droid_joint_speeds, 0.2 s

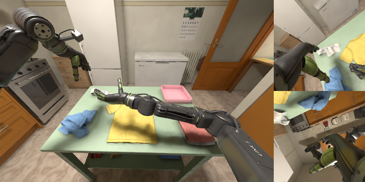R joints 73 21 -77 110 12 -23 -59, 498 153 1053, 80 50 33, -36 84 -41, 96, tips 15 -12 123, 21 106 124, 4 106 125, -13 107 122, -28 104 102. L joints 101 51 -61 93 74 -98 36, 527 284 1111, 0 0 -100, -100 0 0, 96, tips 15 12 123, 21 -106 124, 4 -106 125, -13 -107 122, -28 -104 102. Torso joints 322. Base. Camera 110 4 1307, 81 2 -58, 2 -100 0

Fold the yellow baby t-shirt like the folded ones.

[0.04, -0.19, 0.04, -0.09, 1.16, -0.70, 0.89, 0.00, 0.000, 0.000, 0.000, 0.000, 0.000, 0.000, 0.000, 0.000, 0.000, 0.000, 0.000, 0.000, 0.000, 0.000, 0.000, 0.00, 0.00, 0.00, 0.01, 0.00, 0.00, 0.00, 0.00, 0.000, 0.000, 0.000, 0.000, 0.000, 0.000, 0.000, 0.000, 0.000, 0.000, 0.000, 0.000, 0.000, 0.000, 0.000, 0.002, 0.000, 0.000, 0.00]
